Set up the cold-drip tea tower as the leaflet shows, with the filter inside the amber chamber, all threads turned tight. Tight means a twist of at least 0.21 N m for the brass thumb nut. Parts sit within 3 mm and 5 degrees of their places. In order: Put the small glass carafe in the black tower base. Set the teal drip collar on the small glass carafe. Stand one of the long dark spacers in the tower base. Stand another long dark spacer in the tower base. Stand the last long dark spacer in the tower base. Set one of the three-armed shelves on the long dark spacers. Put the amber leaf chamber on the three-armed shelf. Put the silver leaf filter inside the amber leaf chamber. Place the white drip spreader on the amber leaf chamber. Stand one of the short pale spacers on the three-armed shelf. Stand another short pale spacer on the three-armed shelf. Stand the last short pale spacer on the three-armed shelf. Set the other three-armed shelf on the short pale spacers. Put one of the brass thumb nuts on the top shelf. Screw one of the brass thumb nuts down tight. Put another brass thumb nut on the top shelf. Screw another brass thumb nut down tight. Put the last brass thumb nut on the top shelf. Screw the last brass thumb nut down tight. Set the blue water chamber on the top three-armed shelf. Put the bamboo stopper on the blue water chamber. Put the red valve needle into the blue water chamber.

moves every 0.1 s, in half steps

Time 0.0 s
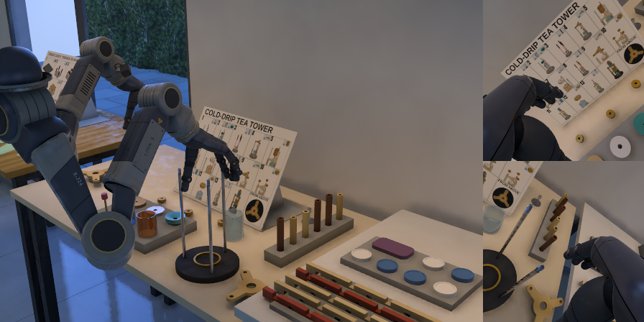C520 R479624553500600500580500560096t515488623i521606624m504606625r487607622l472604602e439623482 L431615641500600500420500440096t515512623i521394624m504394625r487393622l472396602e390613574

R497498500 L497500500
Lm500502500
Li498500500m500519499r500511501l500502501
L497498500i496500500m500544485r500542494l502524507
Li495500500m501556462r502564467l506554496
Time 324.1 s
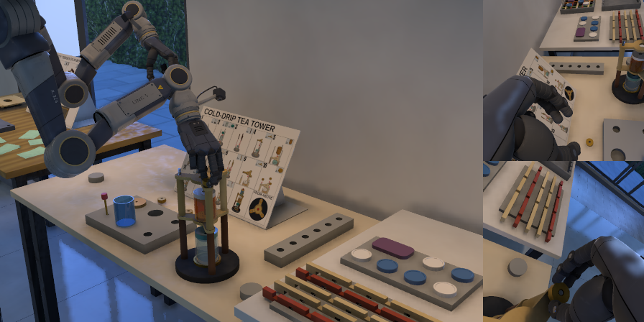C520 R479627563501600500553500415019t514528624i524560625m506564625r489542556l478542551e408601536 L439594673489591459404500527032t515476624i524430625m506430625r490460566l479461560e369600680

hold
R497498498500500500500
hold
hold
hold
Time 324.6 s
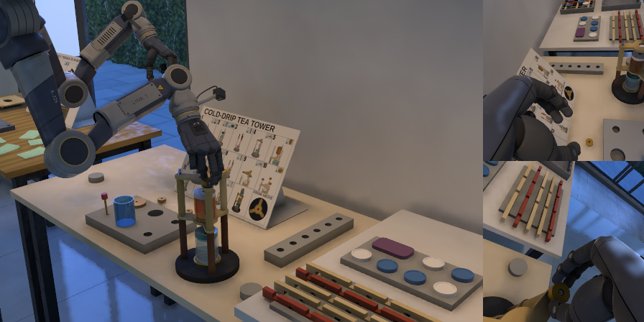C520 R479627563501600501553500415019t514528624i524561625m506564625r489542556l478542551e409601536 L439594673489591459404500527032t515476624i524430625m506430625r490460566l479461560e369600680

R498500496499494502500i499495498
R496500495498480503500t501506499i500498500m500499500
R496500495498446503500t500499500i500501500m500501500
R496500495499414502500t499498500i500502500m500502500e430514470
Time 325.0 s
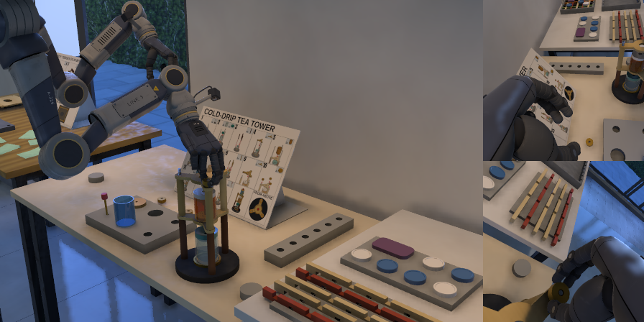C520 R479627563500600501568500427021t516527625i524561626m506564625r489542556l478542551e404602534 L439594673489590459404500527032t515476624i524430625m506430625r490460566l479461560e369600680

R496500495499398502500t498498500i500503500m500504500
R495500497497394500500t498498499i500504500m500505500e429506472
R497500500498394499500t499498499m500502500
R496502502500394500500i500502500e479476436
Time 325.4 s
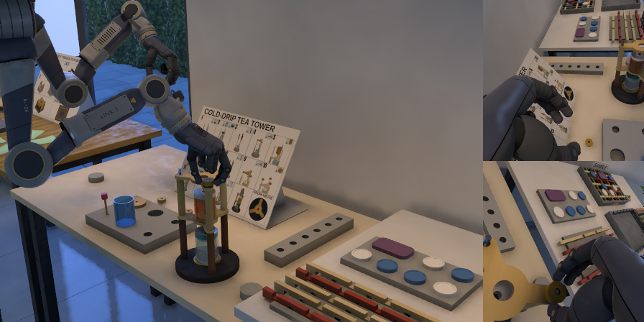C520 R479626562500600500600500493028t514524624i524565625m506569625r489542556l478542551e389603527 L439594673489591459404500527032t515476624i524430625m506430625r490460566l479461560e369600680

R496502502500392500500t500499500i500504500r500499501l500499501
R496502499499392502500t501501500m500501500r500500503l500499504
R496502499499394502500r500499504l500499503
R496502499500394500500r500499507l501499506
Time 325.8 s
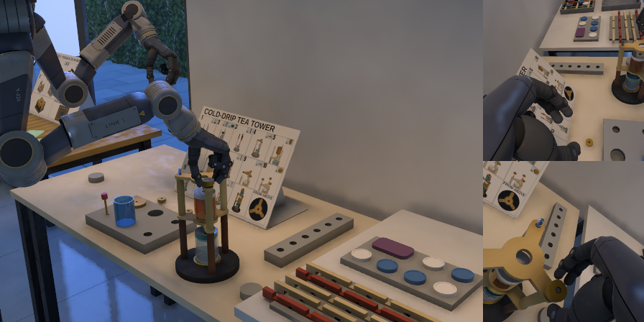C520 R479627562500600499575501566031t514523624i524569625m506569625r490542559l478541554e394593510 L439594673489591459404500527032t515476624i524430625m506430625r490460566l479461560e369600680

R494500501502394501500l501499504
R496498502502394501500r500499505l500500503
R498498503502394501500m500500501r500500502l500500502
R496498502502394501500r500500502
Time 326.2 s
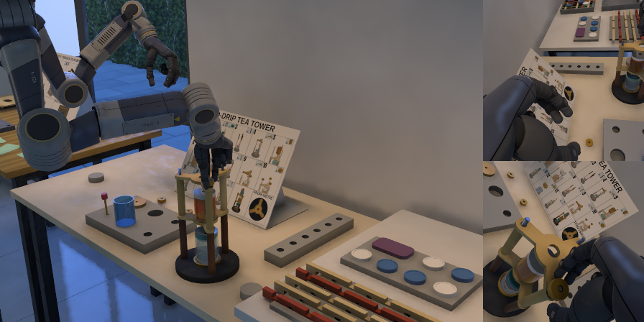C520 R479627562500600499506501600031t514524624i524569625m506570625r490540565l478540558e411581505 L439594673489591459404500527032t515476624i524430625m506430625r490460566l479461560e369600680

R497496500502394501500e597446530
R497498500500396500500
R497498500500396500500l501499501
R496498502500396500500e579450559
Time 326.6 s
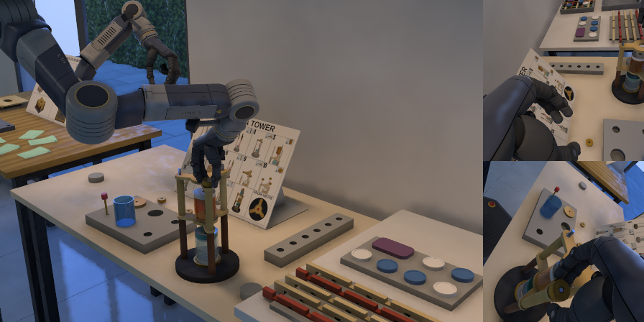C520 R479627562500600500433500574031t514524624i524569625m506570626r490540566l478539559e431571514 L439594673489591459404500527032t515476624i524430625m506430625r490460566l479461560e369600680

R497498500500396500500
R498498499500404500500
R497498500500440500500
hold
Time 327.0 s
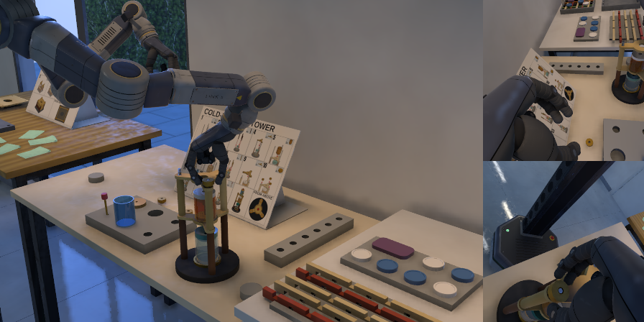C520 R479627562499600500402499519031t514524624i524569625m506570626r490540566l479539560e442564524 L439594673489591459404500527032t515476624i524430625m506430625r490460566l479461560e369600680

R497498498
hold
R498498499500500500500
hold
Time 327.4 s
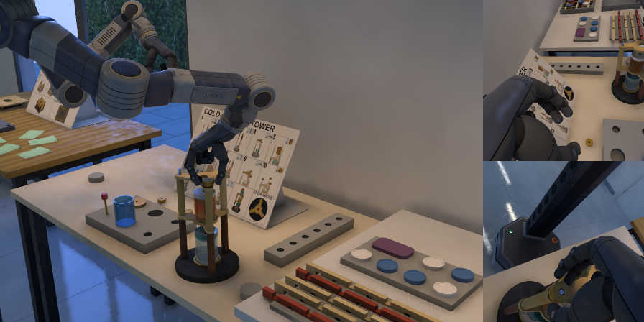C520 R479627562500600500402499517031t514524624i524569625m506570626r490540566l479539560e442564524 L439594673489591459404500527032t515476624i524430625m506430625r490460566l479461560e369600680

Rt501504501i500495500m500494500
hold
Ri500495500m500494500
Rt500505500i500494500m500499499
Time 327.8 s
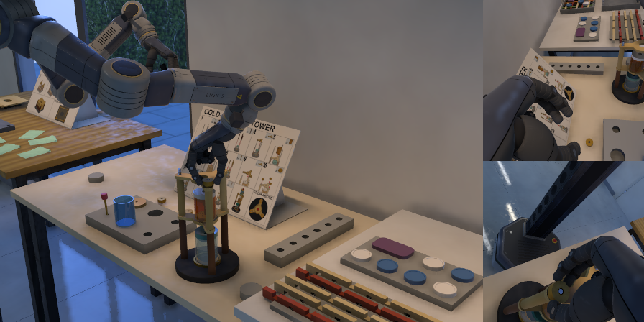C520 R479626562499600500402499517023t515527625i524565626m506566626r490540566l479539560e442564525 L439594673489591459404500527032t515476624i524430625m506430625r490460566l479461560e369600680

Rt500506500i500494500
Rt500502500i500499500m500498499
R497500500t501506498i499498498m500494498r500500499l500500499
Rt501510497i499495498m500491498r500500497l501500497
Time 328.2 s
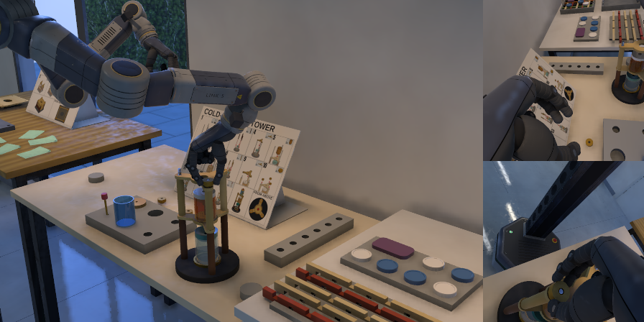C520 R479627562499600500402499517021t515528625i524563626m506566626r490540566l479539560e442564525 L439594673489591459404500527032t515476624i524430625m506430625r490460566l479461560e369600680

R497500500500508500500t501511497m500492498
R497500500500522500500m500493498r500500497l501501497
R497500500500548497500r500500497l501500497e481510474
R497500500500578497500t501511497
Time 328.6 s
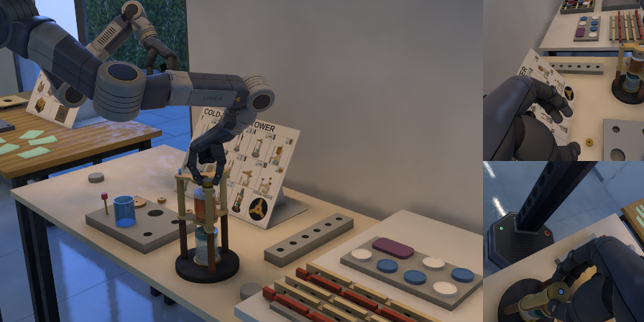C520 R479627562500600500407500535020t515529625i524562625m506565626r490540562l479539556e439565521 L439594673489591459404500527032t515476624i524430625m506430625r490460566l479461560e369600680

R499500502500596500500t501512496i499495498m500492497r500500497l500500498
R500500500502600501500t501514496i498494498r500500497l500500498e435540446
R500500500500602500500m500491497l500500498
R500500500500602500500t501514496r500501497l500501498
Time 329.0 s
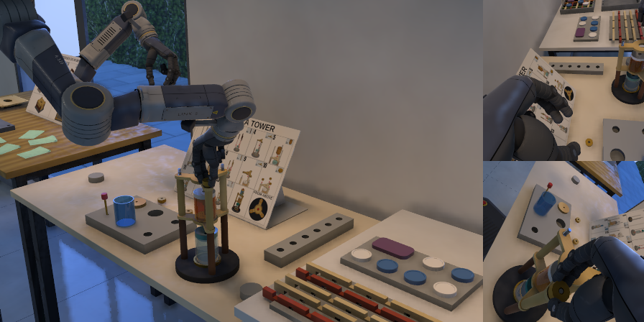C520 R479627562499600499455500589019t515529624i524562625m506565626r490540559l479539553e425574510 L439594673489591459404500527032t515476624i524430625m506430625r490460566l479461560e369600680

R500500500501602498500i499493498e410548465
R501500498500602497500l500501499
R501500498498602499500
R501500498500602500500r500501499l500501499
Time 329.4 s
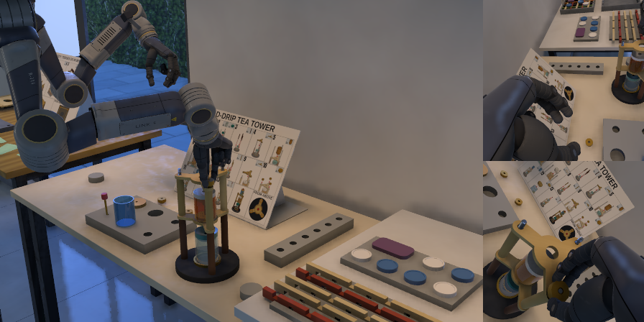C520 R479627563500600500530500595019t516529624i524562625m507564626r490541557l478540552e405584505 L439594673489591459404500527032t515476624i524430625m506430625r490460566l479461560e369600680

R501500498500600500500
R500500497500600500500
R500500497498602499500t499514496m499492497r500501499l500501500
R501500498498602499500
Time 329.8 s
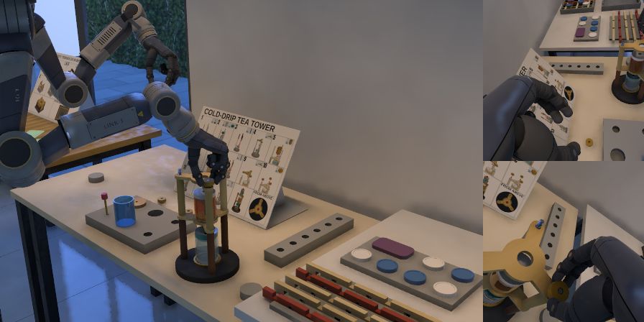C520 R479627563500600500588500548019t517529624i524562625m507564626r490542556l478541551e391596513 L439594673489591459404500527032t515476624i524430625m506430625r490460566l479461560e369600680

R501498496500602500500e490544576
R501498496499602502500
R501500496497602500500
R499500494497602500500e561502539
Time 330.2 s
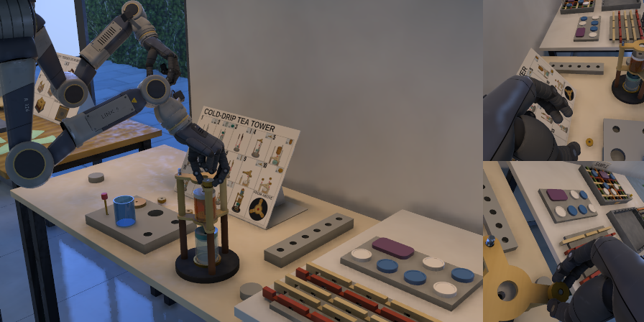C520 R479627563500600501597501474019t516528624i524561625m506564625r490542556l478542551e392604529 L439594673489591459404500527032t515476624i524430625m506430625r490460566l479461560e369600680

R499500494497602500500
R499498494497604500500
R498498496498580499500e572480527
R498498496500538500500
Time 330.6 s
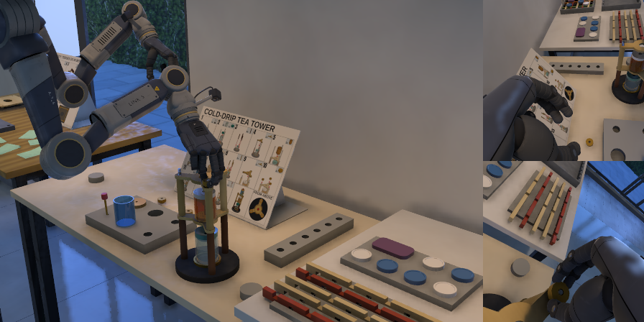C520 R479627563500600500557500418019t515528624i524561625m506563625r490542556l478542551e408601535 L439594673489590459404500527032t515476624i524430625m506430625r490460566l479461560e369600680

R498498496500510500500
hold
R498498496
R498498496499496502500t500508498i499498499m500497499
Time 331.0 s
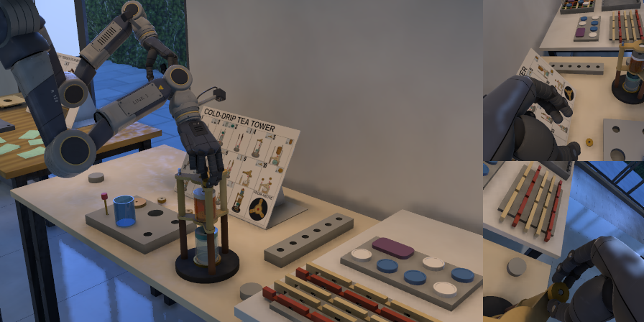C520 R479627563501600500553500415019t515528624i524561625m506563625r490542556l478542551e409601536 L439594673489591459404500527032t515476624i524430625m506430625r490460566l479461560e368600680

R498498496499490502500t499500500i500499500m500499500
R498500496502466501500t500498500i500501500m500502500
R498500496502428501500t500498500i500503500m500503500
R497500498500402500500t500497500i500505500m500505500e420516468
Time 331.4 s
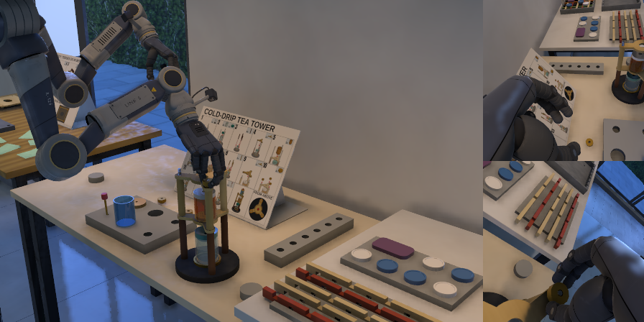C520 R479627562500600500574500432024t516524625i524562625m506565626r490542556l478542551e402602533 L439594673489590459404500527032t515476624i524430625m506430625r490460566l479461560e369600680

R496500499500394500500i500507500m500505500r500499502l500499501
R497500500500394500500t499499499r500497503l501498505e441498463
R499498504501394498500t499500499r500498506l500499503
R499498502501392498500t499501500r500499504l501498506
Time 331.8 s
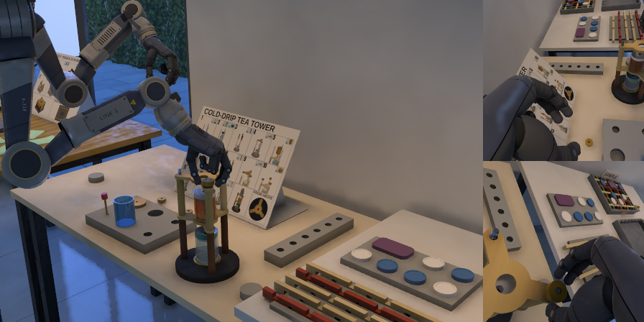C520 R479627562499600500600501503031t515523624i524569625m506570626r490540559l478540554e389602524 L439594673489590459404500527032t515476624i524430625m506430625r490460566l479461560e369600680

R497500500501392498500r500500503e515448410
R496500499501394498500r500500502
R496498499502394501500r500500502l500500502
R497496500503394500500r500500502
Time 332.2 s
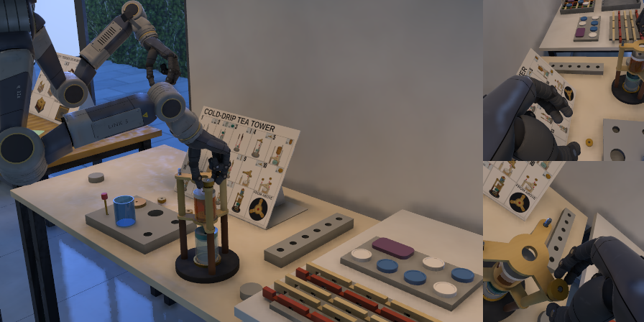C520 R479627562499600498568502574031t515524625i524569625m506570626r490540563l479539558e396590507 L439594673489591459404500527032t515476624i524430625m506430625r490460566l479461560e369600680

R499496502503394500500r500500502
R499496502503396500500r500500502
R498496503503396500500
R496498502503396500500
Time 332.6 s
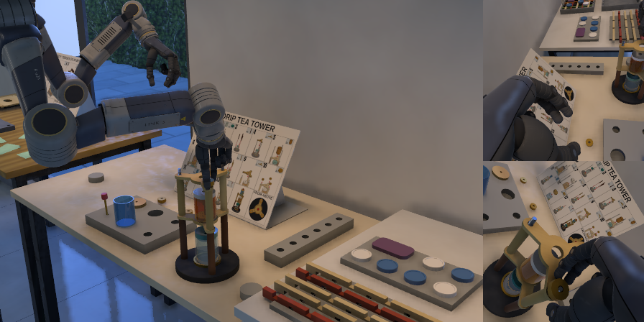C520 R479627562500600499495501600031t515524625i524569625m506570626r490540565l478539559e414579505 L439594673489591459404500527032t515476624i524430625m506430625r490460566l479461560e369600680

R497498500502396501500e598446538
R497498500500396500500
R497498500500396500500
R497498500500396500500e574456565
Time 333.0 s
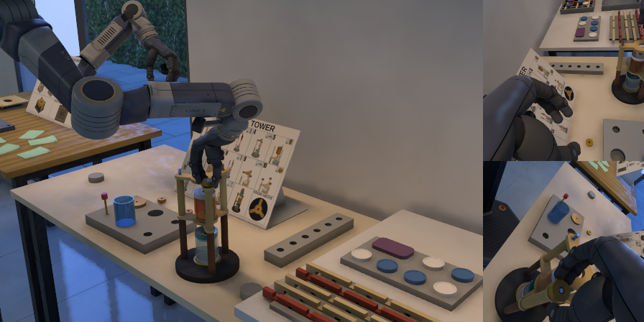C520 R479627562500600500426500567031t515524625i524569625m506570626r490540566l478539559e433569515 L439594673489591459404500527032t515476624i524430625m506430625r490460566l479461560e369600680

R497498500498396499500
R498498499500420500500
R497498500500462500500
hold
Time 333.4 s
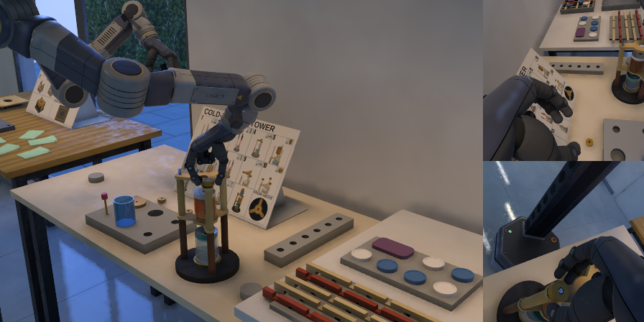C520 R479627562500600500402500517031t515524625i524569625m506570626r490540566l478539559e442563524 L439594673489591459404500527032t515476624i524430625m506430625r490460566l479461560e369600680

hold
hold
hold
Rt500505500i500497500m500495500
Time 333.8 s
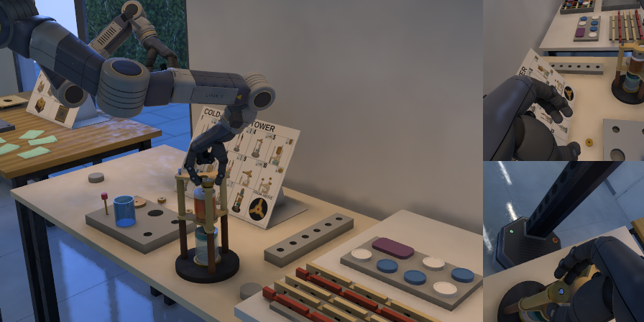C520 R479627562500600500402500517031t515524625i524569625m506570626r490540566l478539559e442563524 L439594673489591459404500527032t515476624i524430625m506430625r490460566l479461560e369600680

Rt500506500i500496501
Rt500506500m500494500
Rt500505500i500495500m500494500
Rt500500499i500493499m500499499
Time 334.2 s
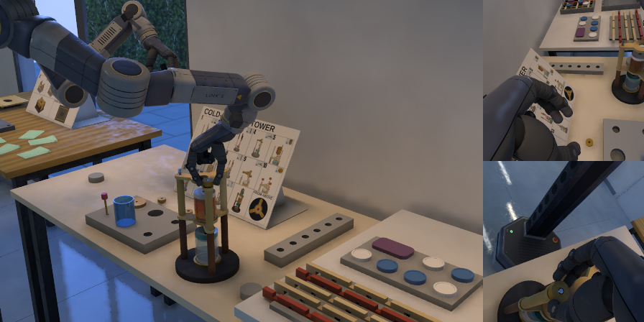C520 R479627562500600500402500517022t515528625i524565626m506565626r490540566l478539559e442563524 L439594673489591459404500527032t515476624i524430625m506430625r490460566l479461560e369600680

Ri500493499
Rt500505499i499498500m500496499
Rt501511498i499498499m500494499r500501499l501500499
R498498499500502500500t501515497i499496498m500492498r500500497l501500497
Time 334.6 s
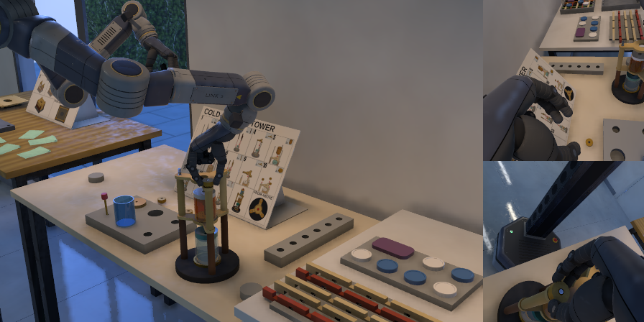C520 R479627562500600500402500518020t515529625i524562626m506565626r490540565l479539559e442563524 L439594673489591459404500527032t515476624i524430625m506430625r490460566l479461560e369600680

R498500499500516500500t501513497i499495498
R497500500500534500500r500500497e489504485
R497500500501562498500r500500497l501500498
R498500499501588498500t502513497l501500498
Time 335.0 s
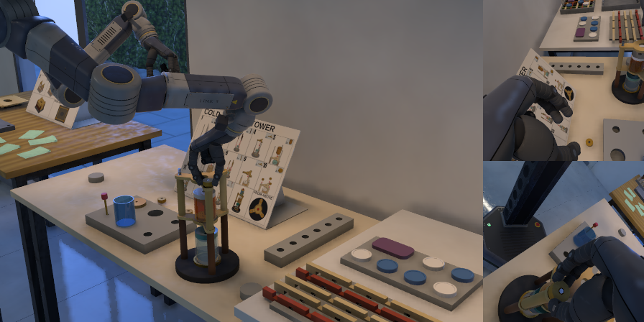C520 R479627562500600500414500550019t515529625i524562625m506565626r491540561l479539556e438565520 L439594673489591459404500527032t515476624i524430625m506430625r490460566l479461560e368600680

R498500499500600500500m500492497r500500497l500500498e439538444
R500500500500602500500t502515496i499494498m500491496l500500498
R500500500500602500500t501516495i499493498m500490496r499500497l500500498
R500500500500602500500r499501498l500501498e411546459
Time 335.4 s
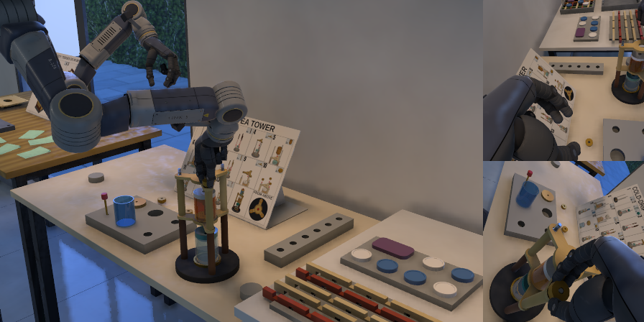C520 R479627562499600499473500596019t516530625i524563625m506565626r490540558l479539553e423575508 L439594673489591459404500527032t515476624i524430625m506430625r490460566l479461560e368600680

R500500500501602498500i498492498
R500500500501602498500r500501499l500501499
R501500498500602500500e416544494
R501500498500602500500
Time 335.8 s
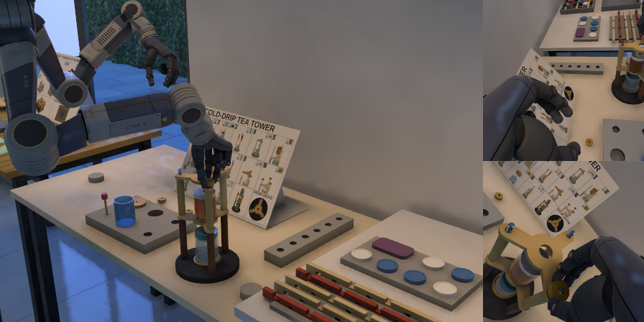C520 R479627563499600500547500588019t516530625i524563626m507565626r490541557l478541552e403585504 L439594673489591459404500527032t515476624i524430625m506430625r490460566l479461560e369600680

R501500498498602499500r500501499l500501499
R501500498498602499500
R502500497500602500500
R502500497500602500500r500502499
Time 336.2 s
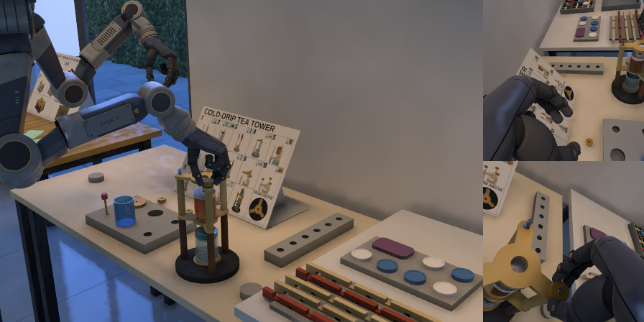C520 R479627563500600501595500531019t516529625i524562626m507564626r490542556l478541551e391596513 L439594673489591459404500527032t515476624i524430625m506430625r490460566l479461560e369600680

R501500496497602500500
R501498496497602500500e523528568
R499500494497602500500
R499500494497602500500e569498537
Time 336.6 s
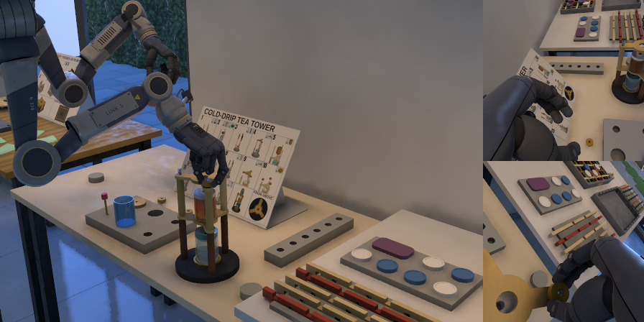C520 R479627563500600501590500456019t516528625i524561625m507563626r490543556l478541551e394603529 L439594673489591459404500527032t515476624i524430625m506430625r490460566l479461560e369600680

R499500494497602500500t500517495i499495498m499493497
R499498494497596500500
R498498496499560502500
R498498496499522502500
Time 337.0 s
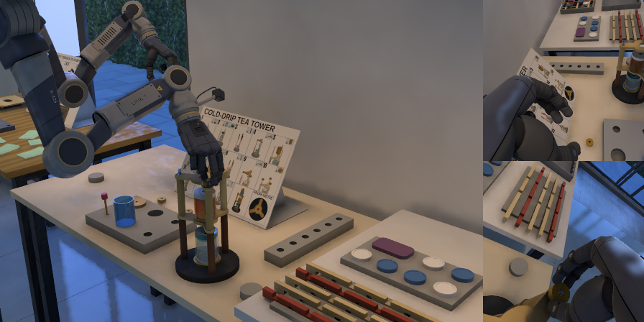C520 R479627563501600501554500416019t514528625i523561625m506563625r490543556l478541551e408601536 L439594673489590459404500527032t515476624i524430625m506430625r490460566l479461560e369600680

hold
hold
R497498498500500500500
hold
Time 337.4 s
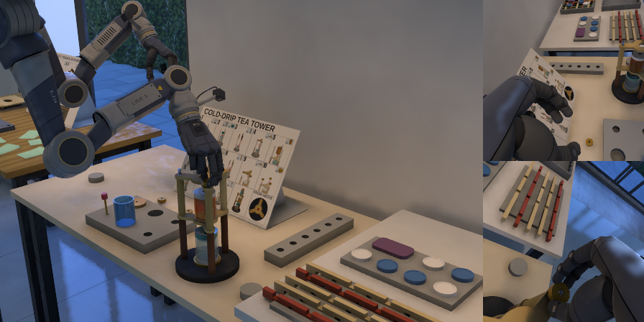C520 R479627563502600501553500415019t514528625i523561625m506563625r490543556l478541551e408601536 L439594673489590459404500527032t515476624i524430625m506430625r490460566l479461560e369600680

hold
hold
R498500496498494503500t501515496i500496499m500494498
R498500496498482503500t500506499i500498500m500497500
R496500495498448503500t500499500i500501500m500501500
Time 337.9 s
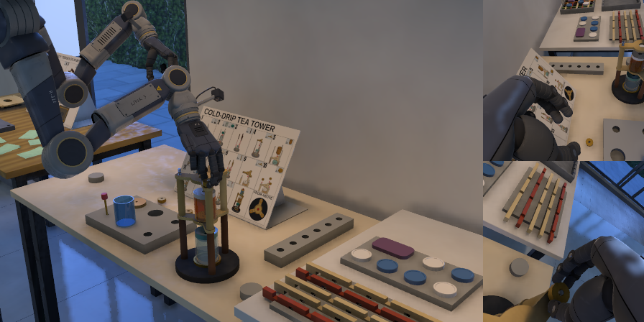C520 R479627563501600501558500418019t515528625i524561625m506563626r490543556l478541551e407601535 L439594673489590459404500527032t515476624i524430625m506430625r490460566l479461560e369600680

R498500496498416503500t499498500i500502500m500502500e432514471
R495500497499402502500t499498500i500504500m500504500
R495500497499398502500t498498499i500505500m500505500e429508472
R497500500500396500500t499498499i500506500m500505500r500498504l500500502e451494458
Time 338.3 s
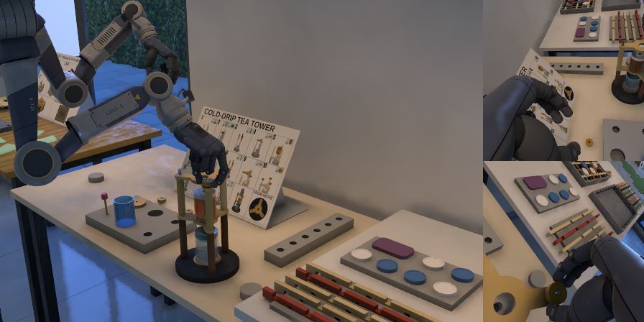C520 R479627562500600500596500472026t515524625i524564625m506567626r490543556l478541551e392604530 L439594673489591459404500527032t515476624i524430625m506430625r490460566l479461560e369600680

R496502502498396499500t500499499l500499503
R496502502500396500500i500503500r500498507l501498506
R496502499499396502500t501501500
R496500499500396500500l500500503
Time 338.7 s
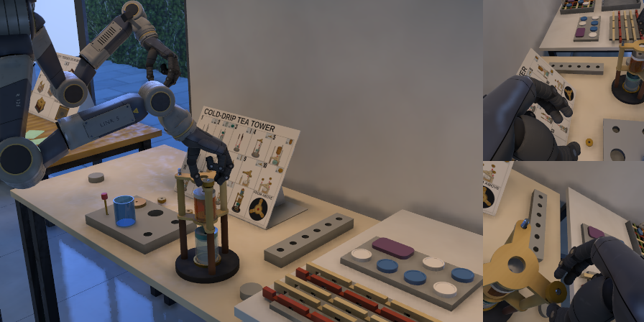C520 R479627562500600499588500547031t515523624i524569625m506570626r490541562l479540556e391597515 L439594673489590459404500527032t515476624i524430625m506430625r490460566l479461560e369600680

R496500499502396501500r500500502l500500502
R496500499502396501500t500501500r500500502l500500502
R496498502502396501500
R498498503502396501500r500500502
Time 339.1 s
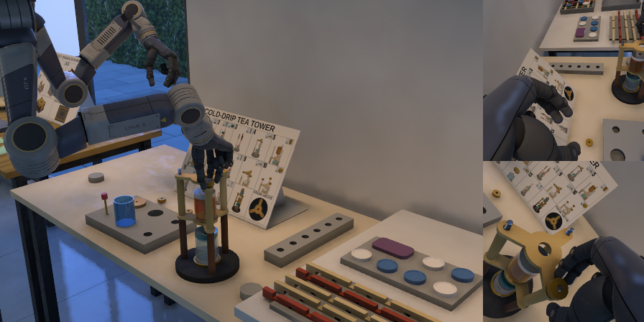C520 R479627562500600499531501595031t515524624i524569625m506570626r490541565l479540559e405585505 L439594673489591459404500527032t515476624i524430625m506430625r490460566l479461560e369600680

R498496503502404501500
R498496503501442498500e557466506
R496498502501480498500
R494498498
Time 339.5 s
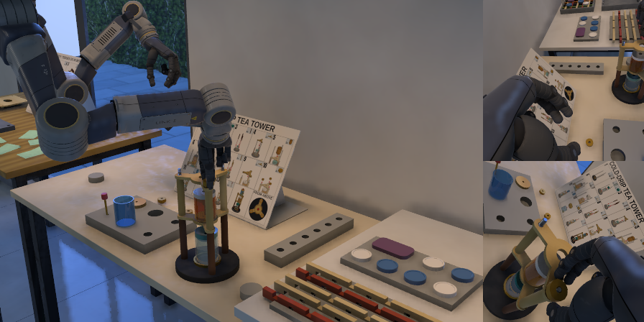C520 R479627563500600500486500599030t515524624i524569625m506570626r490541566l479540559e416578506 L439594673489591459404500527032t515476624i524430625m506430625r490460566l479461560e368600680

hold
hold
hold
Rt500504500i500496500m501494499
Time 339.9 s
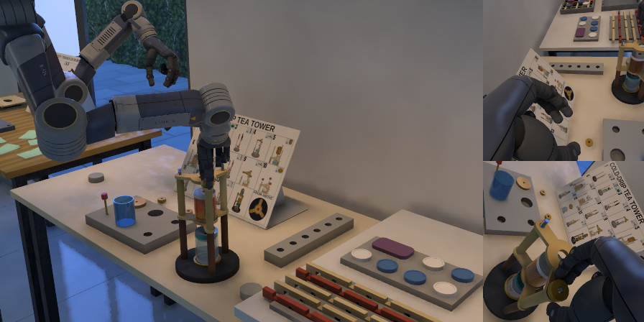C520 R479627562500600500486500599030t515524624i524569625m506570626r490541566l479540559e416578506 L439594673489591459404500527032t515476624i524430625m506430625r490460566l479461560e369600680

hold
Rt500504500i500496500
R497498500t500504500i500496500m500495500
Rt500499500i500495500m499500500
Rt501511497i499495498m499495498r500500499
Rt502524492i498490496m499490495r500500497l500500498
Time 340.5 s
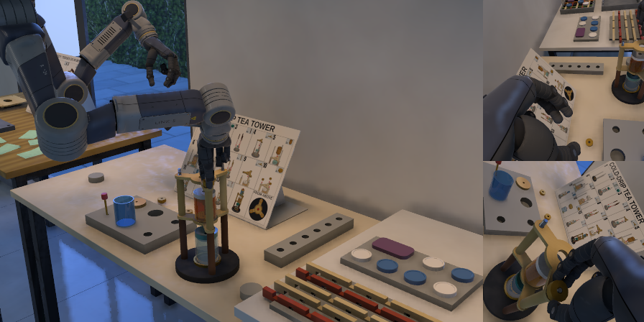C520 R479627563500600500486500599022t515527624i524564626m506564625r490541566l479540559e416578506 L439594673489591459404500527032t515476624i524430625m506430625r490460566l479461560e369600680

Rt503529489i498488495m500487494l501500497
R497498500500506500500t502522493i498490497m500490496r500500497
R494498501500516500500t503522493i498489497m500489496r500500497l501501498
R494498501500522500500t503522492i498488497l500500498
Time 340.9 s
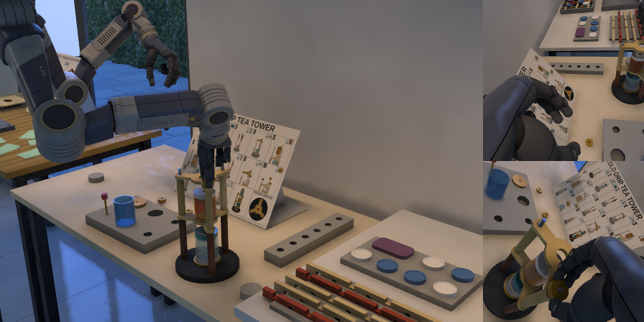C520 R479627562500600500491500600019t515530624i523564625m506564625r491541562l479540556e415579506 L439594673489591459404500527032t515476624i524430625m506430625r490460566l479461560e369600680

R494498501500524500500t503523492r499500497l500500498
R497498500500530500500t504527490i498487496m499487495r499500497l500500498
R497498500500540500500t504528489i498486495m499486494l500501498
R497498500500548500500t504527490i498487495r500501497l500501498
